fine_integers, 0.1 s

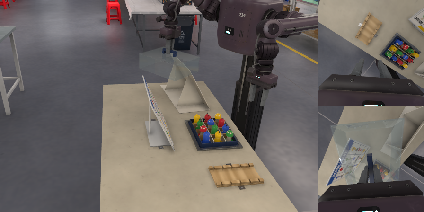R 463 -139 388, 0 -1 -100, -99 -15 0, 14. L 443 384 312, 0 1 -100, -2 -100 -1, 43. Base. Camera 1451 977 840, -57 -68 -46, -78 63 3
46252,-13892,38778,23757,-20494,50,1352,44263,38387,31235,-31349,351,25,4261,0,0,0

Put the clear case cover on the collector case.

44595,-7717,39193,22873,-21539,-62,10,44283,38407,31244,-31345,350,30,4261,-2,0,-4
